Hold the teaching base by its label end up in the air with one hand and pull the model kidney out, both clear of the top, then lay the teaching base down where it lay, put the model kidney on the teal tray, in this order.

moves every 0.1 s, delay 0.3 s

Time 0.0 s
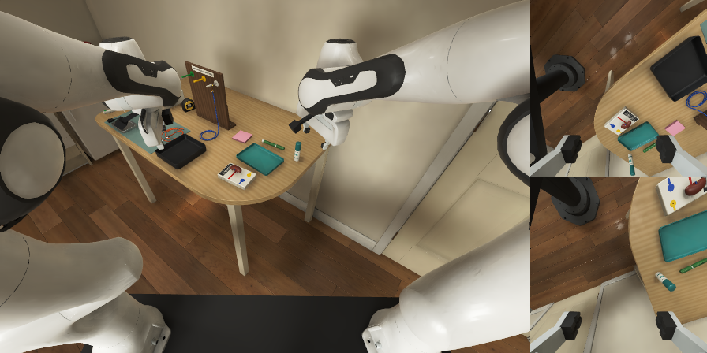C546 R542617405494600502451496587080e585532297 L417616405504600506479495598080e425532287

hold
R496501501500502501500 L502500502499504498500
R489502503501505503500 L505501505498509495497
R481505506502508505500 L508503508497516491500
R477507507503510507500 L511503511496522487500
R474509508503512508500 L513505514496525484500
R471511508502514509500 L515506515496528482495
R468513509502514510500 L515507515498528480500
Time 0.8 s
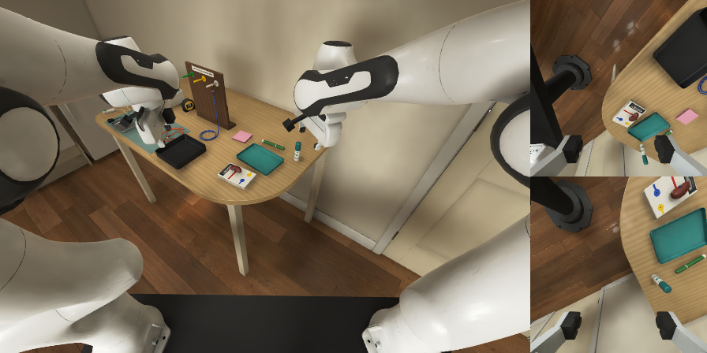C546 R536619407489599504460491591080e584532298 L420616408514599501498500600077e421531291

R466515510503515511500 L515508515500527478500
R465517510502515511500 L516509515502527477500
R466520509502515511500 L516510516503526476495
R467522510501514512500 L515511516505524474500
R467522509501513512500 L514511515506522473500
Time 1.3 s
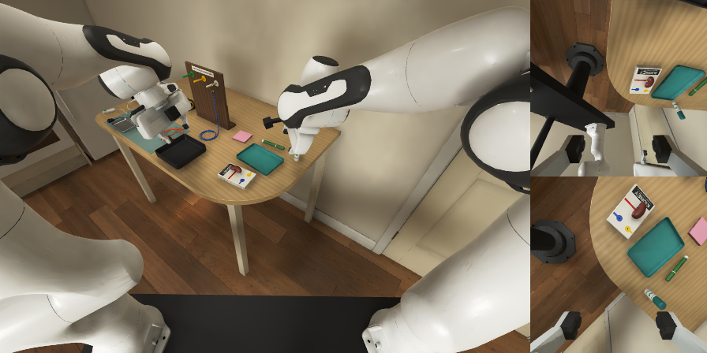C546 R516627412472595515492482598080e579535307 L429620417547586479554491584072e406536314

R468522509500513512500 L515511515507521473500e472528536
R469523509500513512500 L515513516509520472495
R470525509500513512500 L514513516510517471500
R469526509499512512500 L515514516511515471500
R471525508499511511500 L514515516512514470500
